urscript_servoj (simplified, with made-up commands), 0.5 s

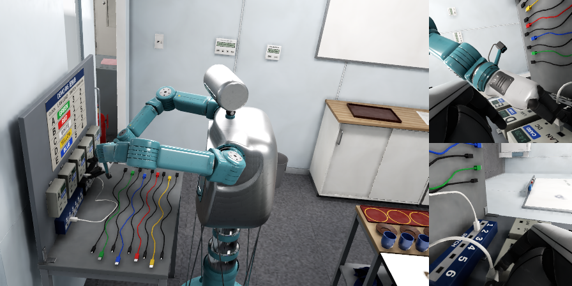R joints 96 26 -118 87 27 -14 11, 615 -43 181, 74 1 -67, 0 100 0, 3, tips 16 34 124, 16 60 126, 7 45 62. L joints 115 24 -127 90 19 9 20, 591 -3 292, 75 -31 -58, 38 92 0, 14, tips 15 -26 124, 15 -67 125, 6 -44 74. Torso joints 358. Base. Camera 155 1372 1138, -4 -89 -46, -99 -1 10
right: servoj([1.6786, 0.4555, -2.0547, 1.5266, 0.4737, -0.2408, 0.1957])
right: rq_move(248)
right: set_thumb([0.016, 0.034, 0.124])
right: set_index([0.016, 0.060, 0.126])
right: set_middle([0.007, 0.045, 0.062])
left: servoj([2.0037, 0.4171, -2.2218, 1.5727, 0.3342, 0.1535, 0.3434])
left: rq_move(218)
left: set_thumb([0.015, -0.026, 0.124])
left: set_index([0.015, -0.067, 0.125])
left: set_middle([0.006, -0.044, 0.074])
set_torso([0.358])
set_base([0.000, 0.000, 0.0000])

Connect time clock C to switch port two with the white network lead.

right: servoj([1.7516, 0.4078, -2.1695, 1.4563, 0.5625, -0.1094, 0.1914])
right: rq_move(254)
right: set_thumb([0.016, 0.041, 0.122])
right: set_index([0.017, 0.050, 0.124])
left: servoj([2.0034, 0.4172, -2.2212, 1.5738, 0.3339, 0.1519, 0.3432])
left: rq_move(219)
left: set_thumb([0.016, -0.026, 0.124])
left: set_middle([0.006, -0.043, 0.074])
